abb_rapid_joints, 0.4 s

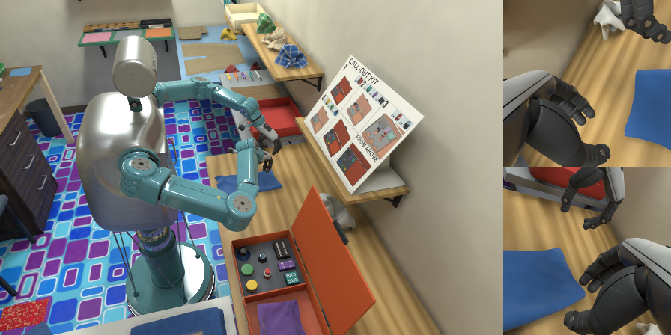R joints 77 27 -80 106 48 -69 44, 494 -13 121, -1 -1 -100, 80 60 -2, 38, tips 15 20 124, 21 73 125, 4 74 125. L joints 77 40 -78 95 61 -56 23, 567 137 108, -2 1 -100, -83 56 2, 39, tips 15 -20 124, 21 -73 125, 4 -74 125. Torso joints 297. Base. Camera 234 -949 1012, 17 73 -66, 97 -23 0
T_ROB_R: MoveAbsJ [76.5,26.5,-79.6,106.4,47.5,-68.9,44.0], vmax, fine, tool0;
T_ROB_R: g_MoveTo 38.1;
T_ROB_R: Set_thumb [15.1,20.4,124.3];
T_ROB_R: Set_index [21.0,73.3,125.2];
T_ROB_R: Set_middle [4.2,73.6,125.2];
T_ROB_L: MoveAbsJ [77.5,40.1,-78.5,94.9,61.2,-55.8,23.4], vmax, fine, tool0;
T_ROB_L: g_MoveTo 38.6;
T_ROB_L: Set_thumb [14.9,-19.8,124.0];
T_ROB_L: Set_index [20.9,-72.9,125.3];
T_ROB_L: Set_middle [3.7,-73.9,125.2];
Set_torso [296.9];
Set_base [0.0,0.0,0.0];

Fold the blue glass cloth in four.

T_ROB_R: MoveAbsJ [76.6,17.4,-80.9,84.8,49.3,-64.3,40.4], vmax, fine, tool0;
T_ROB_R: g_MoveTo 34.8;
T_ROB_R: Set_thumb [15.1,22.5,124.3];
T_ROB_R: Set_index [21.0,72.3,125.2];
T_ROB_R: Set_middle [3.7,72.9,125.2];
T_ROB_L: MoveAbsJ [75.3,31.5,-80.6,88.1,55.0,-58.7,31.9], vmax, fine, tool0;
T_ROB_L: g_MoveTo 36.6;
T_ROB_L: Set_thumb [15.1,-21.0,124.0];
T_ROB_L: Set_index [21.0,-72.0,125.2];
T_ROB_L: Set_middle [3.7,-72.9,125.2];
Set_base [0.0,-0.1,0.0];
